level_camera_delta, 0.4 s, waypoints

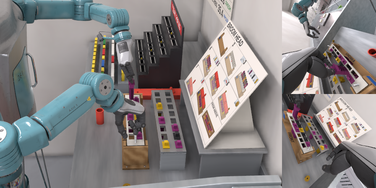R -20 696 922, 0 100 0, 88 0 48, 9, tips 15 30 124, 16 64 125, 6 44 74. L -26 701 1259, 30 95 3, -7 0 100, 0, tips 15 -37 124, 16 -59 125, 7 -44 64. Base. Camera 899, 1 52 85, 100 -2 0

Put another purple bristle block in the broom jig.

R500500500500500500499t500499500i500501500m500500500 L486518492499500500500t501493498i501507498m500499500 B500500500
